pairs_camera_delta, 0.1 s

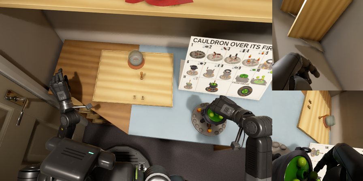R 363 73 808, 28 -6 96, -86 -46 22, 7, tips 15 31 124, 16 60 125, 7 45 63, -10 42 56, -22 42 51. L -356 -81 882, -24 -78 58, 13 57 81, 22, tips 15 -21 124, 15 -72 125, 7 -43 74, -10 -40 66, -22 -39 60. Base. Camera 927, -4 -37 -93

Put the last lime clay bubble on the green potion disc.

R: position x=+1 y=+2 z=+3 rotation rx=+1.6 ry=+1.3 rz=-0.6 grip=-7 thumb thumb_x=+1 thumb_y=+11 thumb_z=-3 index index_x=+2 index_y=-10 index_z=-4 middle middle_x=+0 middle_y=+0 middle_z=+0 ring ring_x=+0 ring_y=+0 ring_z=+0 little little_x=+0 little_y=+0 little_z=+0 | L: position x=+0 y=+0 z=+0 rotation rx=-0.1 ry=+0.0 rz=+0.0 grip=+1 thumb thumb_x=+0 thumb_y=-1 thumb_z=+0 index index_x=+0 index_y=+0 index_z=+0 middle middle_x=+0 middle_y=+0 middle_z=+0 ring ring_x=+0 ring_y=+0 ring_z=-1 little little_x=+1 little_y=+0 little_z=-1 | base forward=+0 left=+0 turn_left=+0.0
